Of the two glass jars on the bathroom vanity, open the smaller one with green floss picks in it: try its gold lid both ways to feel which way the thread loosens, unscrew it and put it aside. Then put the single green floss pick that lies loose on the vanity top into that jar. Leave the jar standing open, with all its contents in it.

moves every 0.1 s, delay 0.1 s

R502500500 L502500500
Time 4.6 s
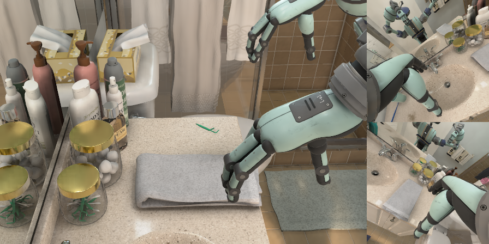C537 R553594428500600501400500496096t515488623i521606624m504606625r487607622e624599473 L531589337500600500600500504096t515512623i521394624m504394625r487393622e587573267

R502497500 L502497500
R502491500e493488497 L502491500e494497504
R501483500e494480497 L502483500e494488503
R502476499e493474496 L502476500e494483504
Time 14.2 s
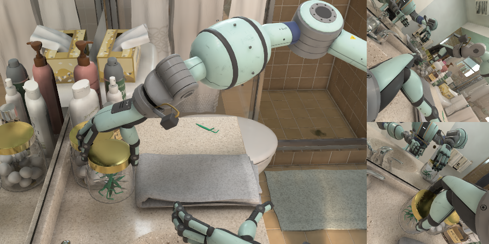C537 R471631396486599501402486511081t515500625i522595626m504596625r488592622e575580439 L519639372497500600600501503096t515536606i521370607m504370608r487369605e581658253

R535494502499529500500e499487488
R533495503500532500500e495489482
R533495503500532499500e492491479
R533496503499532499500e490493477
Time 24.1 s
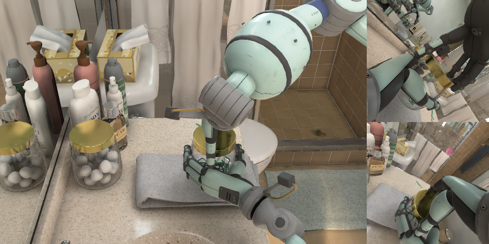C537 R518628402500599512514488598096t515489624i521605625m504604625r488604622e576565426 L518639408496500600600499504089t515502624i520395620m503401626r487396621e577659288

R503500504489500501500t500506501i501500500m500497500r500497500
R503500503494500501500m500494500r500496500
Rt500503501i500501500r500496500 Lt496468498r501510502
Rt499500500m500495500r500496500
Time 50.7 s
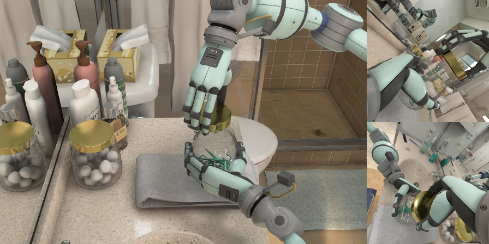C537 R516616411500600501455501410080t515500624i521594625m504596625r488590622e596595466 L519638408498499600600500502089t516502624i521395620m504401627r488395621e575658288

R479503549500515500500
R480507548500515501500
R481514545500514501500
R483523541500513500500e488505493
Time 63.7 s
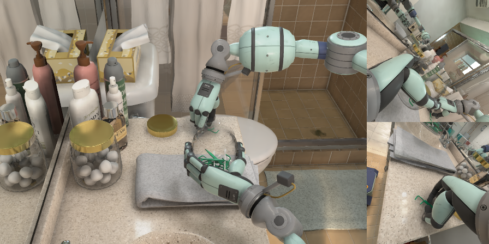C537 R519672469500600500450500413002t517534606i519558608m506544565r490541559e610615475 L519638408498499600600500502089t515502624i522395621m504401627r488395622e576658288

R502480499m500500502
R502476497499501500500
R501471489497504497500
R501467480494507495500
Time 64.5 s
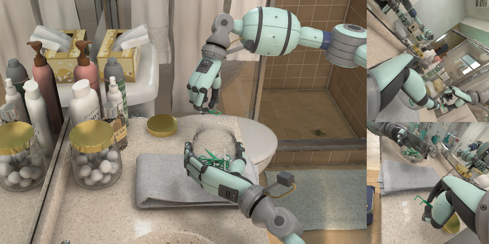C537 R519645455511598484435495424002t517534606i518558608m506544567r490541560e609610475 L519638408498499600600500502089t515502624i522395621m504401627r488395622e576658288

R501457467488513491500
R501456467489513491500t501502499i501497499
R501458466489513492500t501503499
R502461465488513492500i501496498m500500499r500501499
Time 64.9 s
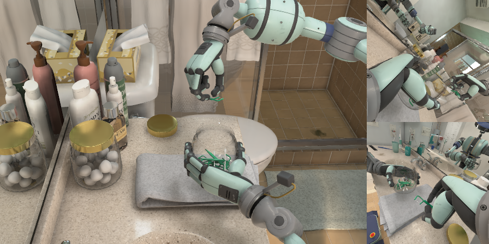C537 R519625439519592465421493439002t518534606i519558608m506544567r490541560e608605475 L519638408498499600600500502089t516502624i521395620m504401627r488395622e576658288

R502470461488513491500t500504499m500500498
R502478455488513491500r500501498
R502489451488513492500e490498495
R503498450489512492500m500500499
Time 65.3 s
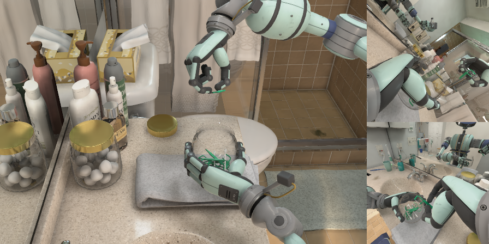C537 R519613420522581445410495457002t518534606i519558608m506544565r490542558e608604475 L519638408498499600600500502089t516502624i521395620m504401627r488395622e576658288

R503505458491510493500
R503512468493508495500
R502519483496504497500
R502523495t501503499i500497499m500500501
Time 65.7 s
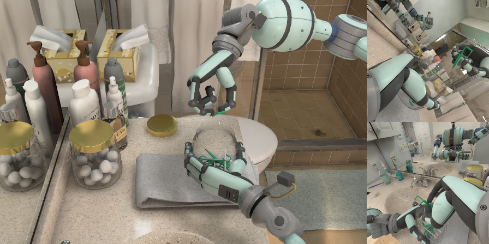C537 R519616404521572434405500469002t518534606i519558608m506544565r490543558e608605475 L519638408498499600600500502089t516502624i521395620m504401627r488395622e576658288

R502520500t501502499m500500502r500499501
R502514500r500499502
R502506500m500500502
Rr500500502
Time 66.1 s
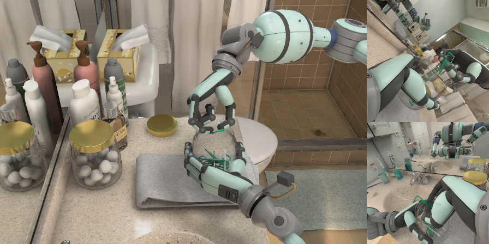C537 R519624402521571433405500470002t518534607i518558608m506544566r490542558e609607475 L519638408498499600600500502089t516502624i521395620m504401627r488395622e576658288

hold
Rt500503499
hold
Rt500501500i500499500r500500499
Rt500499500i500501500r500500499
hold
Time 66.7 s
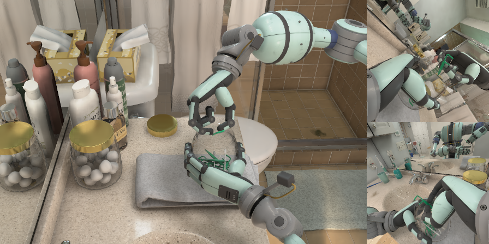C537 R519625402521571433405500470002t518534607i518558608m506544567r490542559e609608475 L519638408498499600600500502089t516502624i521395620m504401627r488395622e576658288

Rt500498500i500502500
Rt500498500r500500501
Rt500496500i499504500
Rt500493500i499507500m500500502r500500502
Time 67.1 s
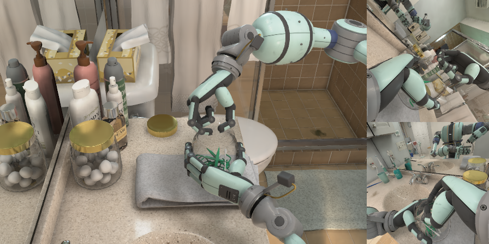C537 R519625402521571433405500470005t518532607i518560608m506544567r490542559e609608475 L519638408498499600600500502089t516502624i521395620m504401627r488395622e576658288

Rt499492500i499509500m500499504r500500504
Rt499495500m500499505r500500505
Rm500500504r500499504
Ri500501499m500500503r500499505
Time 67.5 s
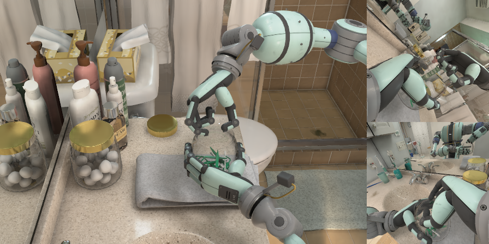C537 R519624402521571433405500470016t518525607i517568608m506543571r490542562e609607475 L519638408498499600600500502089t516502624i521395620m504401627r487395622e576658288

R502498499t500498500i500502499r500499506
R502492499t499495500i499505500r500499506
R502485499501501501500t499494500i499506500r500499505
R502481499508504502500r500499501
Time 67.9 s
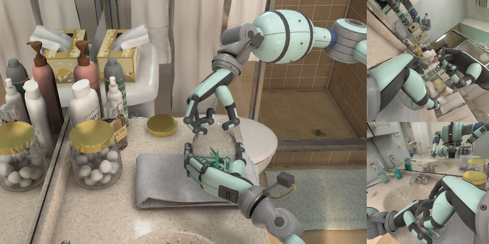C537 R519622402521571433405501470021t517522606i517572608m506543574r490540569e609607475 L519638408498499600600500502089t516502624i521395620m504401627r487395622e576658288

R503482498515506503500r500500497
R503485496521507503500e482480489
R502488496524509503500
R502489497525509504500
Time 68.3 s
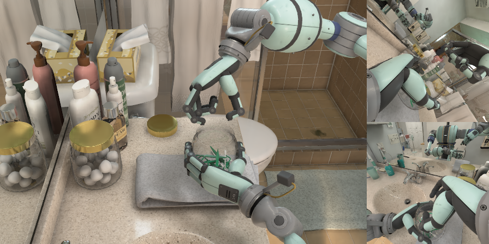C537 R519617402514584448402503478026t516519607i516575608m506543574r490540567e607601474 L519638408498499600600500502089t516502624i521395620m504401627r487395622e576658288

R502491497525509504500
R502492496524509504500
R502492496521508504500
R502494497516506503500
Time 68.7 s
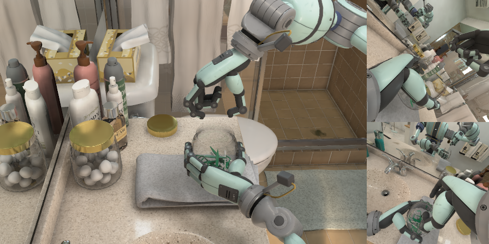C537 R519614402503598482400502494026t516519606i516575608m506543574r490540566e600593469 L519638408498499600600500502089t516502624i521395620m504401627r487395622e576658288

R502496498511504502500
R502497500506502501500
hold
hold
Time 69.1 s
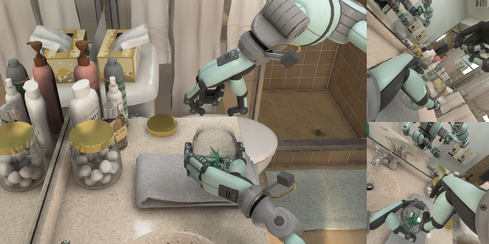C537 R519613402500600500400500501026t516519606i516575608m506543574r490540566e596588465 L519638408498499600600500502089t516502624i521395620m504401627r487395622e576658288

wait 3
R502500499
R503500499
hold
hold
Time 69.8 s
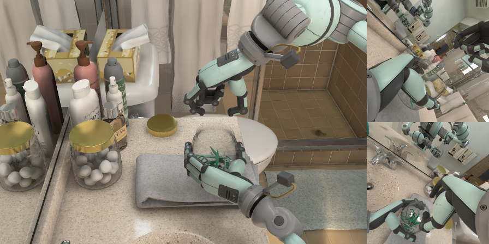C537 R519613402500600500400500501026t516519606i516575608m506543574r490540566e596588465 L519638408498499600600500502089t516502624i521395620m504401627r487395622e576658288

hold
Rt500499502i500501503m500500502
Rt501495509i500508511m499502514r500499506
Rt503484516i502520517m498513534r499503528
Rt499475515i503526513m498542547r498532551
Rt500476508i505520505m499554536r497560548
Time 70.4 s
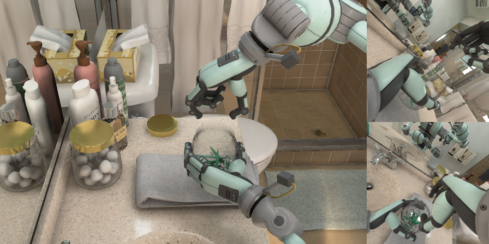C537 R519613402500600500400500501046t518508620i517591623m505549599r490539585e596588465 L519638408498499600600500502089t516502624i521395620m504401627r487395622e576658288

Rt498485500m500548516r499557526
Rt498494498m500527501r500533506
Rt498498499m500512499r500516498
Ri500501500r500509498
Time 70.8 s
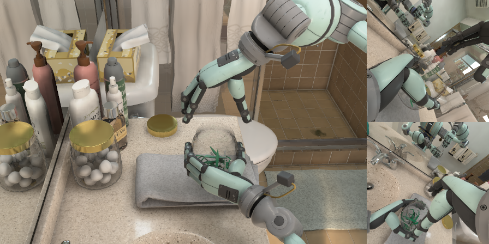C537 R519613402500600500400500501096t516488623i521605624m504602625r488598623e596588465 L519638408498499600600500502089t516502624i521395620m504401627r487395622e576658288

R502499500t500503501i500496501m500498500r500504498
R502506500500499500500t500505501i500495501m500499500r500497499
R503517501t500513503i500494502m500497501r500495500e495505498
R504522501t500503500i500503499m500497500r500499500
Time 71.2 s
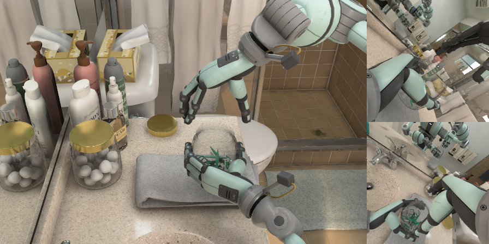C537 R519614402500600500400500501096t515491624i521599626m504604625r488604621e596589465 L519638408498499600600500502089t516502624i521395620m504401627r487395622e576658288

R503521501t500502501i500504499m500499501r500499500
R502518500t500509501i500499500m500497500r500499500
R502513500t500498500i500503499
R502507500t500498499m500500499 Lt496467498i501519504
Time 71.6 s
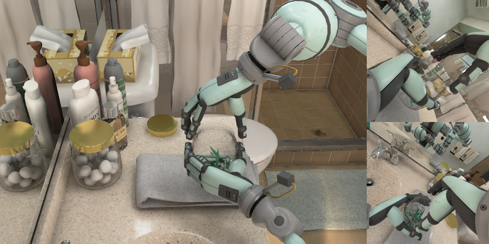C537 R519624403500600500400500500089t515497625i521599626m504602626r488601621e598592467 L519638408498499600600500502089t516502624i521395620m504401627r487395622e576658288

Rt500492498m500500499
Rt500496499i500499500m500499500
Rt500500499m500497501r500497500
Rt500505500i500495500m500494500r500495500
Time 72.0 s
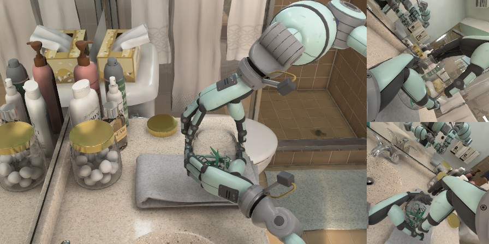C537 R519626403500600500400500501092t515494624i521601626m504601625r488601621e598593467 L519638408498499600600500502089t516502624i522395621m504401627r488395622e576658288

Rm500495500r500495500
Rt500506500i500497500m500496500r500495500
Rt500505500i500496500m500495500r500495500
Rt500505500m500495500r500495500
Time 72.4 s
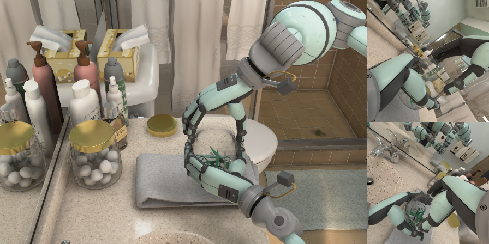C537 R519626403500600500400500501081t515499624i521596626m504595625r488595621e598593467 L519638408498499600600500502089t516502624i522395621m504401627r488395622e576658288

Rt500505500i500497500m500495500r500495500
Rt500501500i500497500m499500500r500495500
Ri500497500r500495500
Ri500497500r500495500
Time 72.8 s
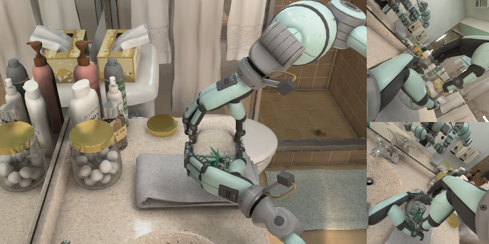C537 R519626403500600500400500501074t515503624i521592626m504592625r488589621e598593467 L519638408498499600600500502089t516502624i522395621m504401627r488395622e576658288

Rt500504500i501500500m500499500r499500500
Rt501518500i500493501m501495500
Rt502532497i500485500m501491499r500502500
Rt502538494i499479499m501488499
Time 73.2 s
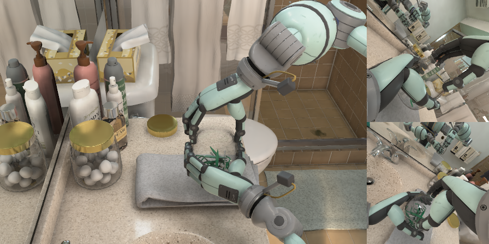C537 R519626403500600500400500500070t515506624i521591626m504592625r487587621e598593467 L519638408498499600600499502089t516502624i522395621m504401627r488395622e576658288

Rm500488499
R502499499t502537494i499478499m500486499r500498500
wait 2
Rr500495500 Lt496469499i500516504m501520499r501510502
Lt498487501i500507502m500509500r501504501
Lt500501500i501500500m500500501r500499500
R502499500 Li500500499m500500501
Li500500499m501500500
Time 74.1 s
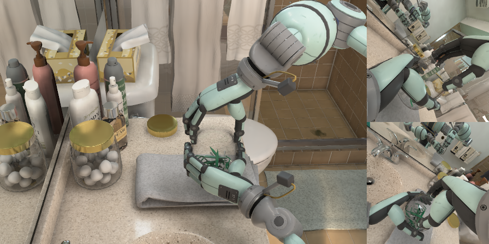C537 R519626403500600500400500500070t514506625i521590626m503592625r487586622e598593467 L519638408499499600600500501092t516504624i522394620m504400626r488393621e576658287

R502499500500500500500t504537494 Lt500499500r500500501
Lt500501500i500498499m500499500r500499500
Lt500505500i500491496m500495499r501496498
R502499499500500500500 Lt500511498i500480490m500488495r501495496
Lt500517493i500479488m500488494r501494495
